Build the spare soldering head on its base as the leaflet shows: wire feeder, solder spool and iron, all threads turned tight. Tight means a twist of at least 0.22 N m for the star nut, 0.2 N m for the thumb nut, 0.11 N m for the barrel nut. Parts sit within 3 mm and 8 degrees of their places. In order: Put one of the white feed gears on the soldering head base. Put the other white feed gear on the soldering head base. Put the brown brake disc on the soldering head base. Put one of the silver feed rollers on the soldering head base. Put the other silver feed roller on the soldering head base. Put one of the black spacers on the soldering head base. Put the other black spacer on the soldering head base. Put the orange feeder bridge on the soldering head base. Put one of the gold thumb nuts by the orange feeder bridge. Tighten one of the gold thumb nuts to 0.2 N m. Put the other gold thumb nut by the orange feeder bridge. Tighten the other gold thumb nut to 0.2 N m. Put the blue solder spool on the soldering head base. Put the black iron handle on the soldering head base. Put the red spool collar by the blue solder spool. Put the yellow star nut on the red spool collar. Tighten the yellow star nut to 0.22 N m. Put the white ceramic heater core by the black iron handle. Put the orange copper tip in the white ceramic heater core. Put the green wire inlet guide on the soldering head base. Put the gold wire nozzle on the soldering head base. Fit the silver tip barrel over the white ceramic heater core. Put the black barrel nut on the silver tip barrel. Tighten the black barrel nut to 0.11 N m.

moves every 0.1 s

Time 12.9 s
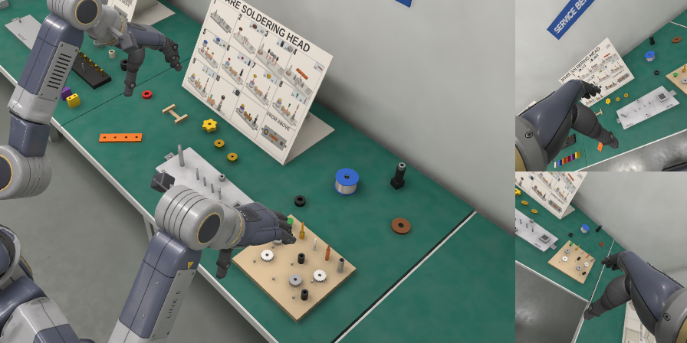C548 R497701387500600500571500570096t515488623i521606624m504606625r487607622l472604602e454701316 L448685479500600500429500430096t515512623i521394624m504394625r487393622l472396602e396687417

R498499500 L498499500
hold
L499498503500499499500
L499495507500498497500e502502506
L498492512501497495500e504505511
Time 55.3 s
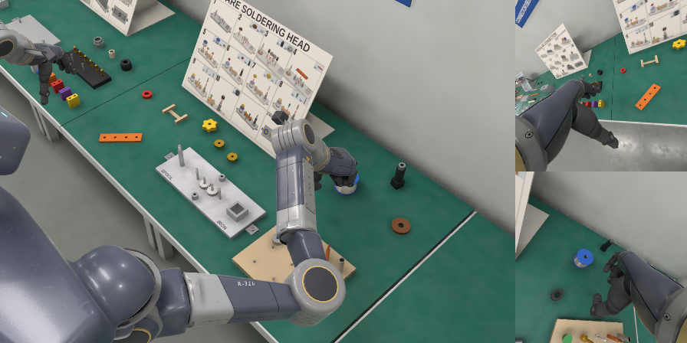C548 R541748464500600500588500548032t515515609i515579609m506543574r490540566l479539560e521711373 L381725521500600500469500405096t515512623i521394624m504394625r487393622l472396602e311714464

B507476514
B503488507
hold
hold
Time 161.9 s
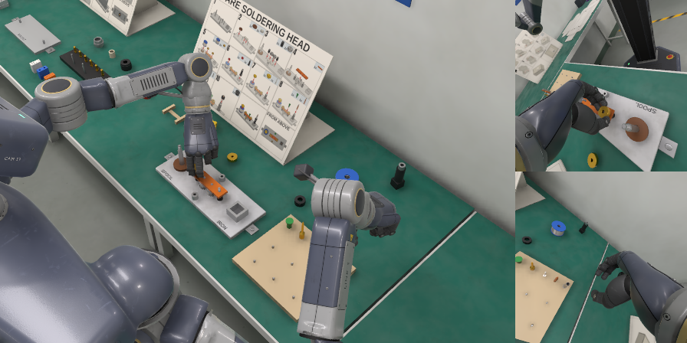C548 R550726414500600500573500568030t515524624i524569625m506569625r490540566l478539559e524714328 L463760487500600499490501599018t515471624i524437624m506438625r490457556l478459551e397704479

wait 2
Lt501485496i499505499m500505498
Lt501494498i499502499m500502499
Lt500501500i500499500m500499500
Lt500502500i500498500m500498500
Lt500502500i500497500m500497500
Lt500503500i500495500m500496500
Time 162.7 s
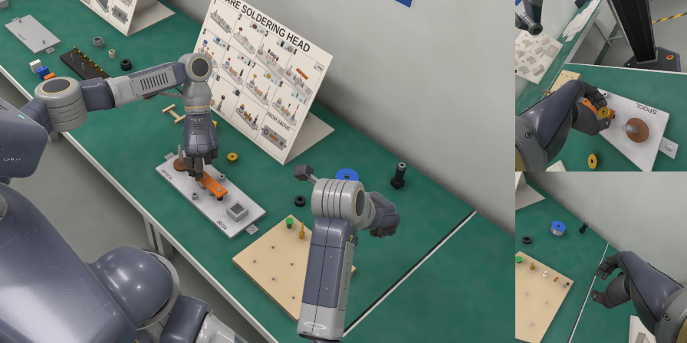C548 R550726414500600500573500568030t515524624i524569625m506569625r490540566l478539559e524714328 L463759487500600499490501599023t515474625i524436625m506436625r490457556l478459551e397704479

Li500498500m500496500
hold
Li500499501m500497501r500502504l500501504
Li500498501r500501504l500501503
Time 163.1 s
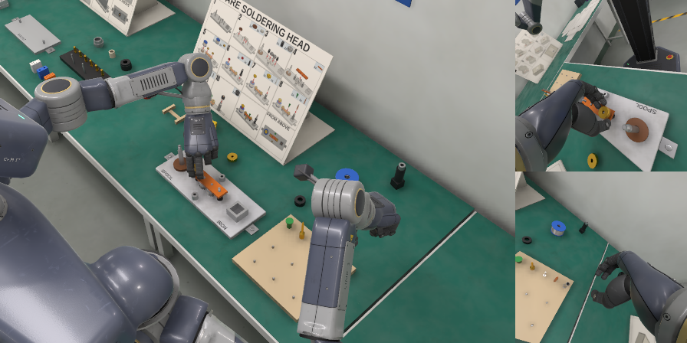C548 R550726414500600500573500568030t515524624i524569625m506569625r490540566l478539559e524714328 L463759487500600499490501599029t514476625i524432625m506432625r490458558l478459552e397704479

L499499499501497500500r500502507l501502506
L499500499501481500500i500499500m500499500r500500504l500501503
L498500500500461500500i500499500r500500504l500500503
L497499501500450500500r500500502l500500502e443511512
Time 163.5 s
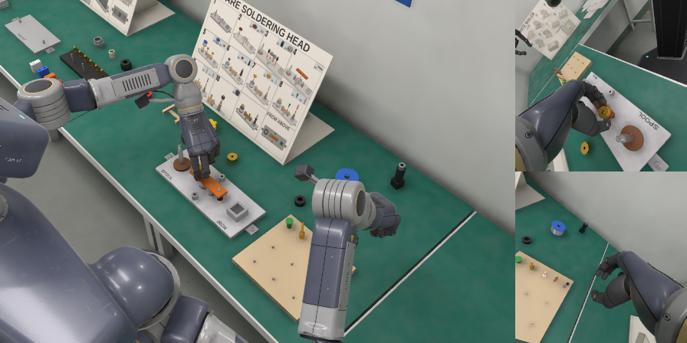C548 R550726414500600500573500568030t515524624i524569625m506569625r490540566l478539559e524714328 L463760487499600501451499587031t514476625i524431625m506430626r490459563l478460557e386707482

L497499500500447500500r500500502
L498499499500448499500l501500502e450501504
L500499499500451499500r500500501
L499499499500456499500r500501501l501500501
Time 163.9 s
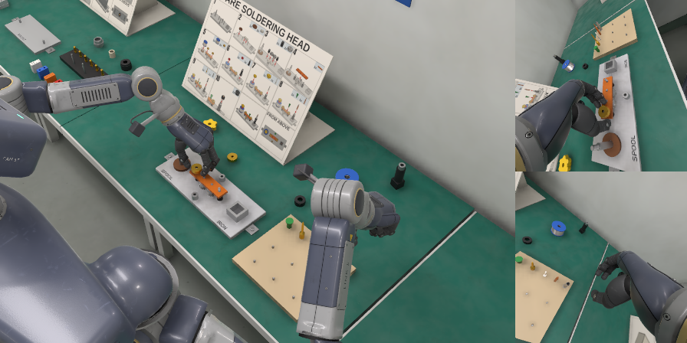C548 R550726414500600500573500568030t515524624i524569625m506569625r490540566l478539559e524714328 L463760487498600500404498529031t514476625i524431625m506430626r490459565l479460559e365707484

L499499498500461499500
L499499499500465499500r500501501
L499499499500466499500
L499500499500465500500
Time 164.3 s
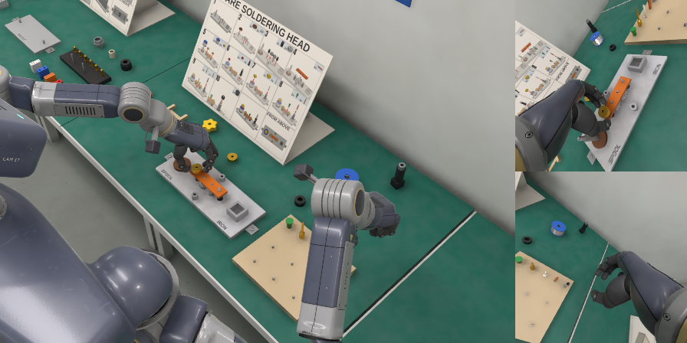C548 R550726414500600500573500568030t515524624i524569625m506569625r490540566l478539559e524714328 L462759487499600500403499475031t514476625i524431625m506430626r490460566l479461559e359700485

L499500499500465500500
L499500499500463500500
L500499500500458500500
L500499500500453500500e536504500
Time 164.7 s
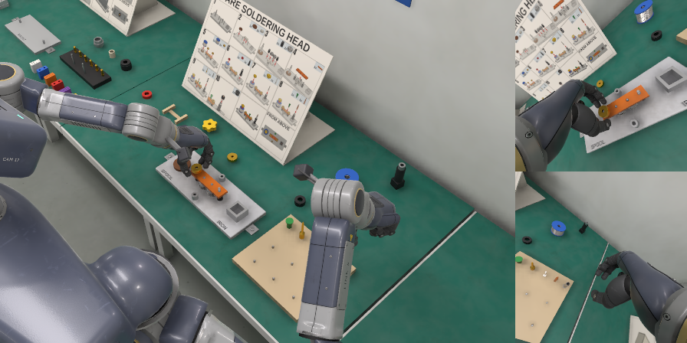C548 R550726414500600500573500568030t515524624i524569625m506569625r490540566l478539559e524714328 L463759487500600499435499424031t514476625i524431625m506430626r490460566l479461559e366699485

L500500500500449500500
L500499500500447500500e551505493
L499499499500446501500
L498500499500446501500
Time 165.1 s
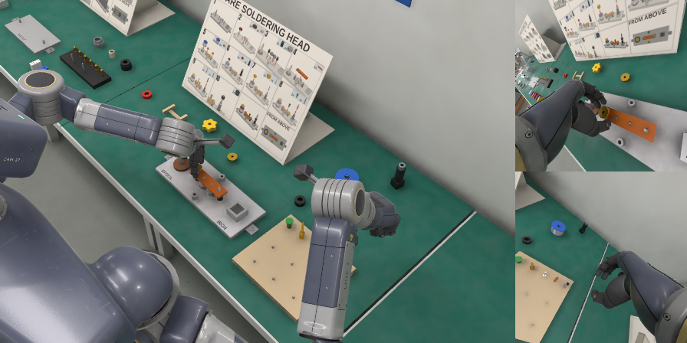C548 R550726414500600500573500568030t515524624i524569625m506569625r490540566l478539559e524714328 L463759487501600499510499400031t514476625i524431625m506430626r490460566l479461559e387702483

L498501498500447501500e549502482
L498501499500447502500e545484482
L498500499500446501500e541474481
L498499499500451500500e533477482
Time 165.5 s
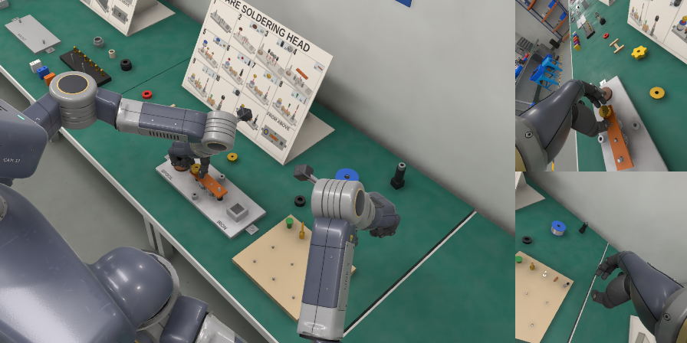C548 R550726414500600500573500568030t515524624i524569625m506569625r490540566l478539559e524714328 L462760486500600500579500439030t510476624i524431625m506430626r490460566l479461559e406698475

L500498500500472500500t505500500
L500499500499491500500
hold
hold
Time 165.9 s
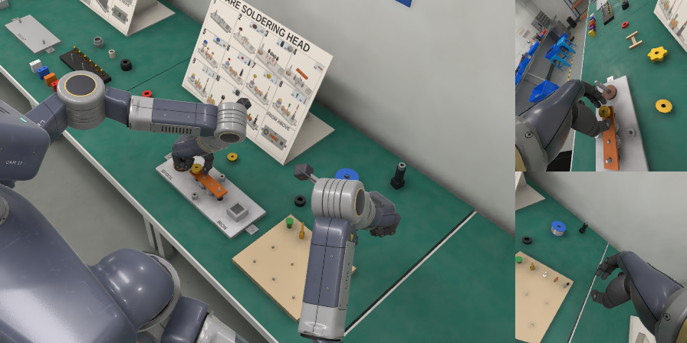C548 R550726414500600500573500568030t515524624i524569625m506569625r490540566l478539559e525715329 L463759487500600500588500453030t515476624i524431625m506430626r490460566l479461559e411695473

Lt500496500i500505500m500506500
Le502496499
Lt500496500i500505500
L499499500t500496500i500506500m500506500e502495499
